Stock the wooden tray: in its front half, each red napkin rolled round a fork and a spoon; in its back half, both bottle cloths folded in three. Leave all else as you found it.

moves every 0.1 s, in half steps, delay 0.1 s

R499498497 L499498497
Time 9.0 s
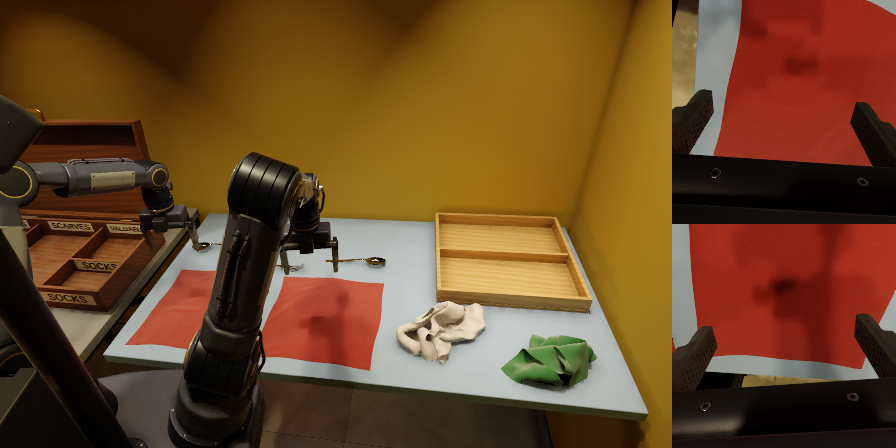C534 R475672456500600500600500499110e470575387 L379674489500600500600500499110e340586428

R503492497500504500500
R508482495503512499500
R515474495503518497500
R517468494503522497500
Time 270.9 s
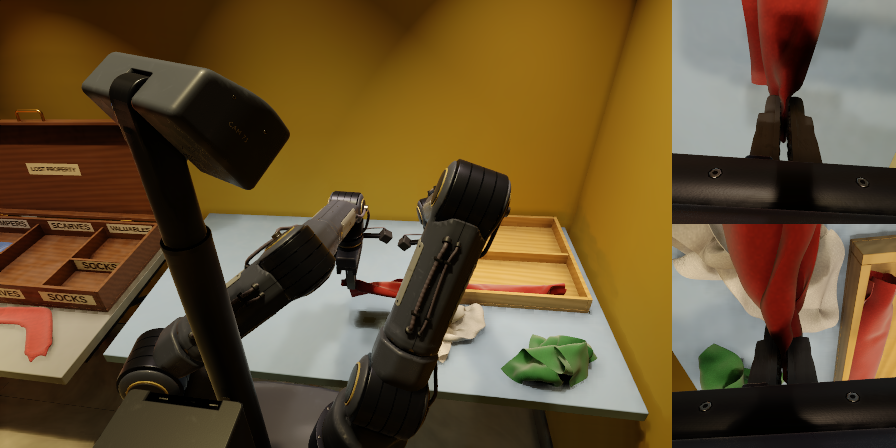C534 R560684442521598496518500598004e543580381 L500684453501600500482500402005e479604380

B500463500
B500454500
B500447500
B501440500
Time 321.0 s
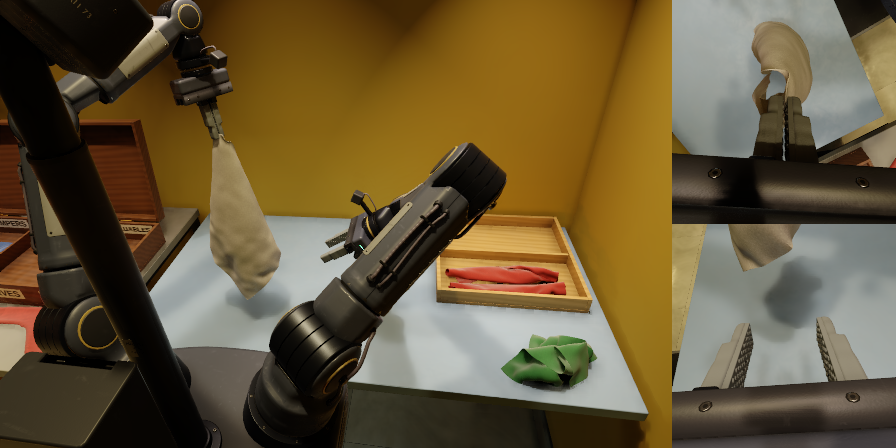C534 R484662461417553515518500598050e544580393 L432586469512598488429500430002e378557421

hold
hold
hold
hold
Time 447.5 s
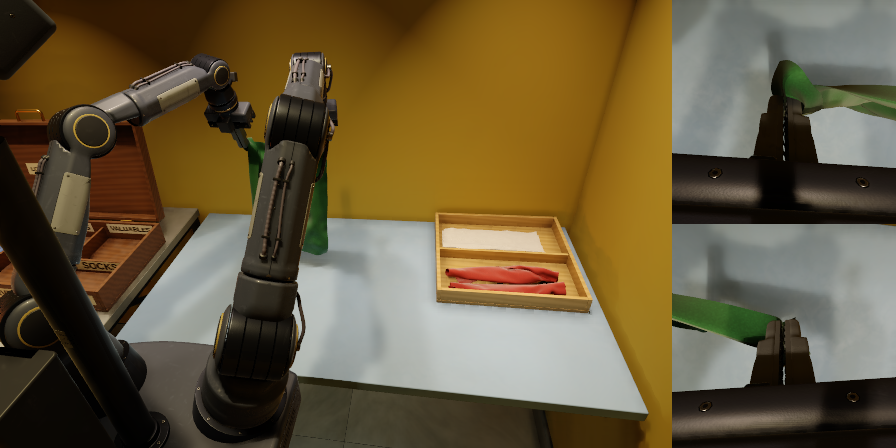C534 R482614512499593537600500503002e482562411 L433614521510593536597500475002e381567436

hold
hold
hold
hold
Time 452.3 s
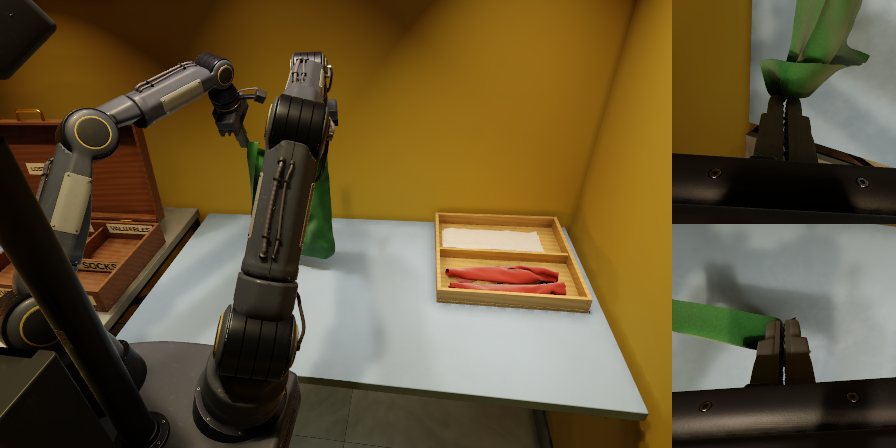C534 R483614512499593537600500503002e482562411 L433614522507593536485537408002e380570440

L499498497502524511500
L498498499501530513500
L498498499502532511500
L496500499502530511500
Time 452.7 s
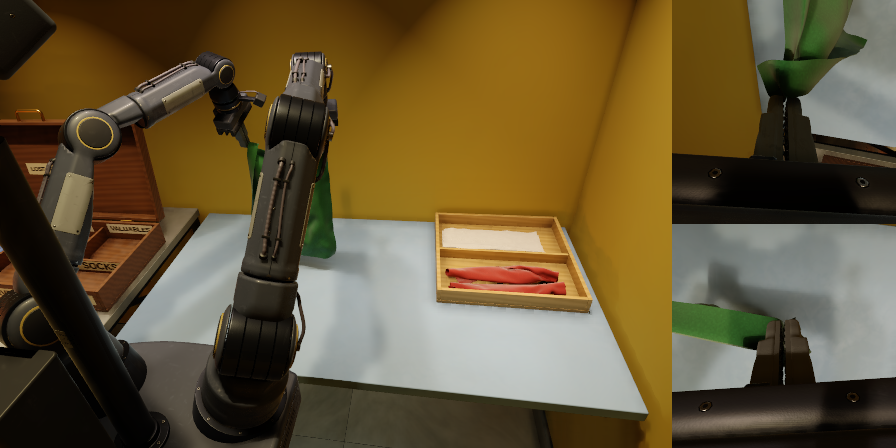C534 R483614512499593537600500503002e482562411 L433614522506593535466535413002e381571440

L496498499504530512500
L498498499504532512500
L498498499503532510500
L498498499503532510500
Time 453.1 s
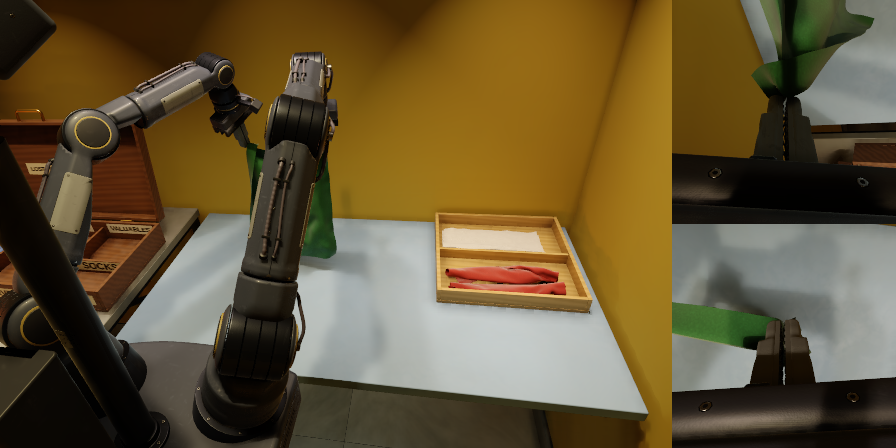C534 R483614512499593537600500503002e482562411 L433614522507593536443533425002e380571441

L498498499505530510500
L499498497503530510500
L499498497503532510500
L499500497503530510500
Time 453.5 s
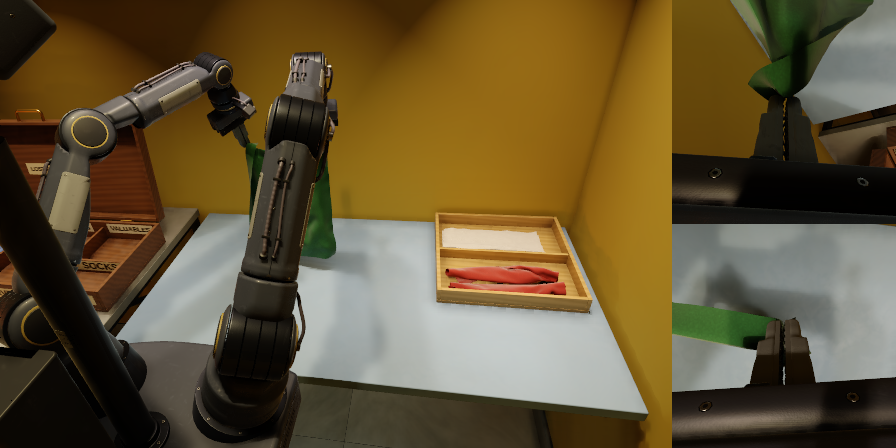C534 R483614512499593537600500503002e482562411 L433614523509593537423529444002e378571441

L497500497503530510500
L496498499502530511500
L498498499502528511500
L499500497502528511500
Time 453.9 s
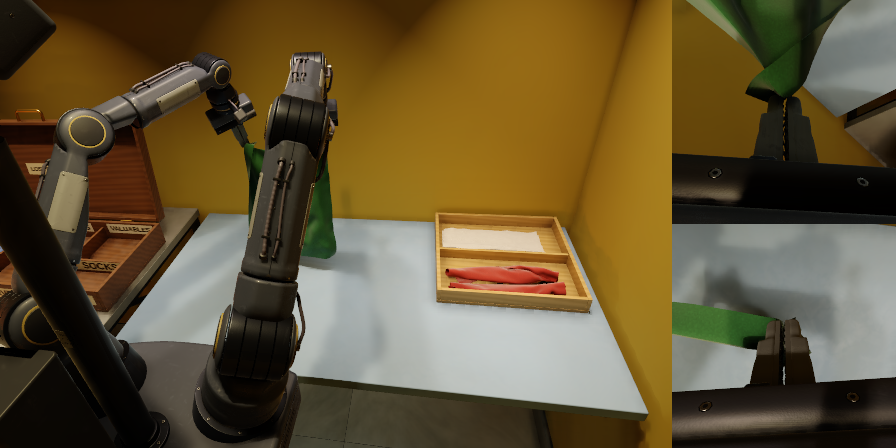C534 R483614512499593537600500503002e482562411 L433614523509593536411524461002e378571442

L499498497502528511500
L498498499502528511500
L498498499504526512500
L498498499504526512500
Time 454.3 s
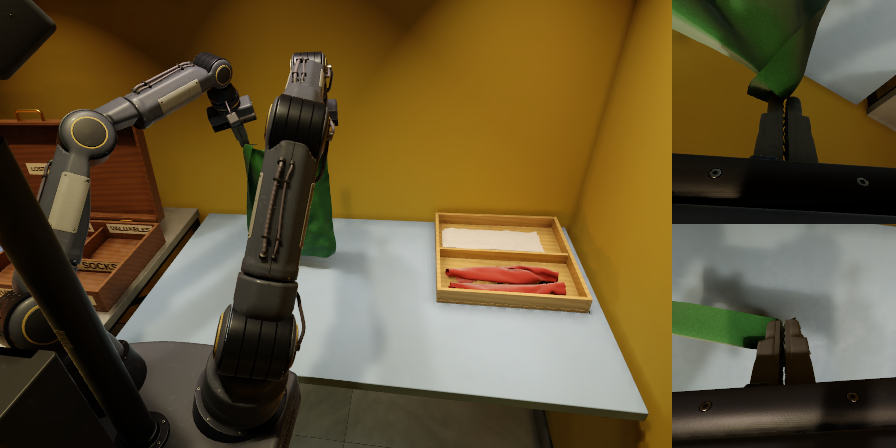C534 R483614512499593537600500503002e482562411 L433614523508593536403516481002e378572442

L499498497504526512500
L497498497503520510500
L499498497502514507500
L499498497501508503500
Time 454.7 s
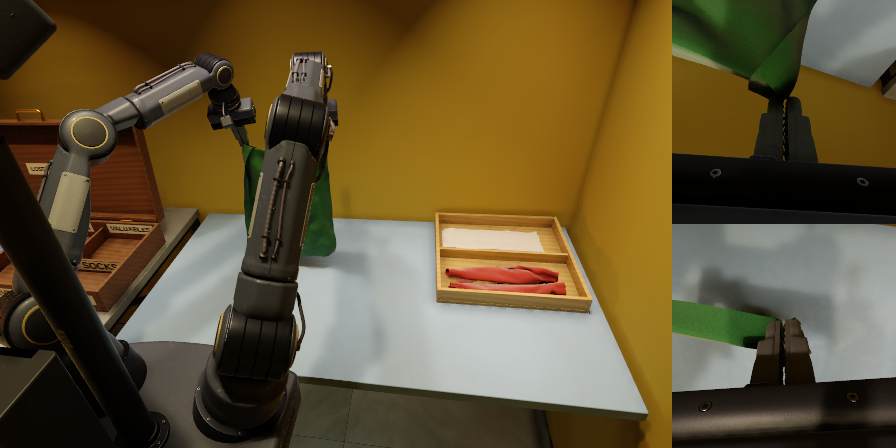C534 R483614512499593537600500503002e482562411 L433614523507593537400508498002e378572443

hold
hold
hold
hold
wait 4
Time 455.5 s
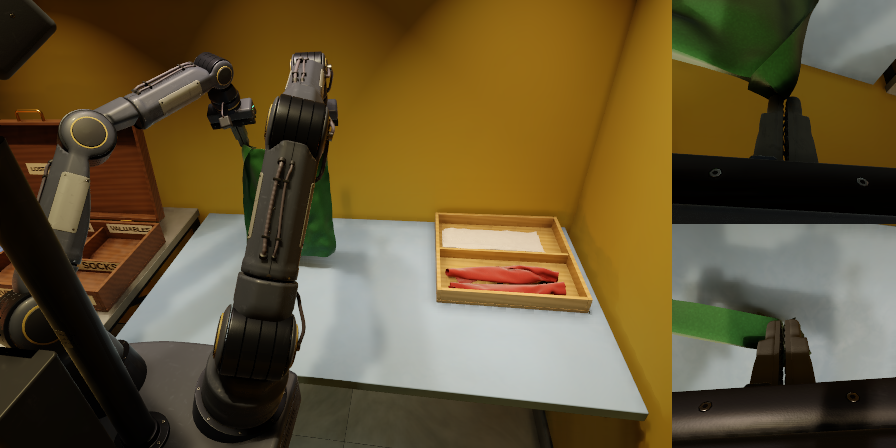C534 R483614512499593537600500503002e482562411 L433614523507593537400508500002e378572443

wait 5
R500500506504502495500 L499498508504502501500
R501500520505504491500 L503500520506502500500
R504506536509506488500 L506506534509500499500
R507514545511506489500 L507514543511500498500
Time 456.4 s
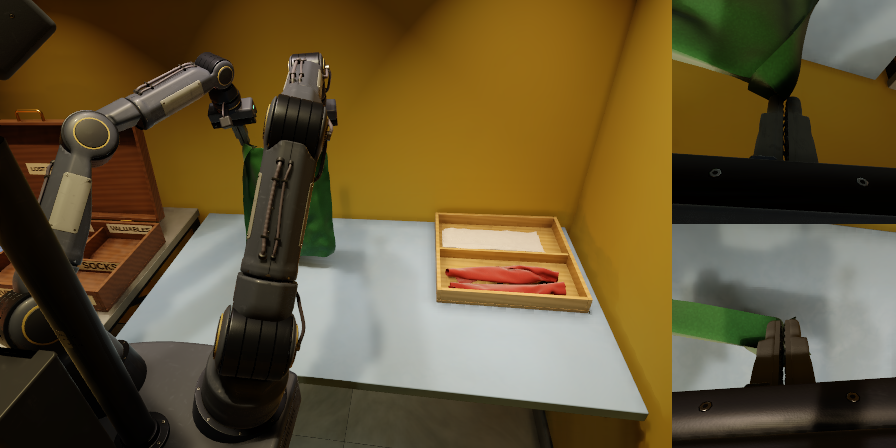C534 R483614514502592539600497502002e480563412 L433614525507592539400508501002e379573443

R506524534511504493500 L504526534511502498500
R503532516508502496500 L500534517
R497532484501500498500 L495532485500500500500
R492528459496500500500 L491526460496498500500
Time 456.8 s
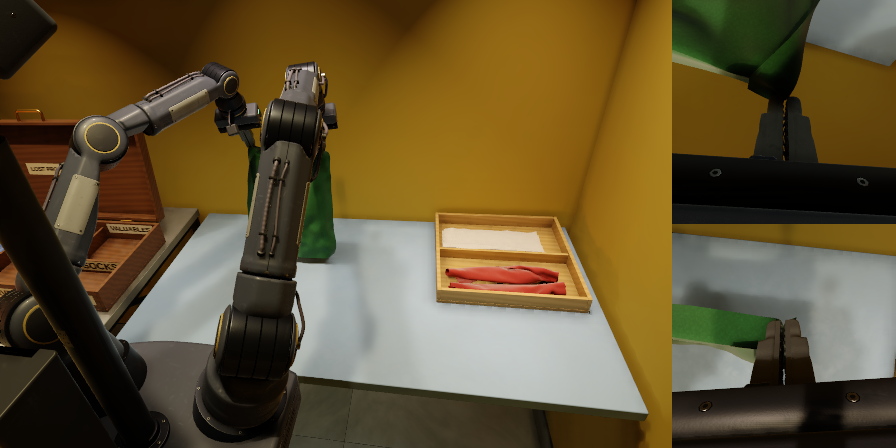C534 R484620521509589545600491498002e479564415 L435621533509589544400509502002e379576445

R490522447494500500500 L490522447496498500500
R491522445494498500500 L491522445496500500500
R490524447494496500500 L490524447496500500500
R489524449496494499500 L489524449494498500500e473482488
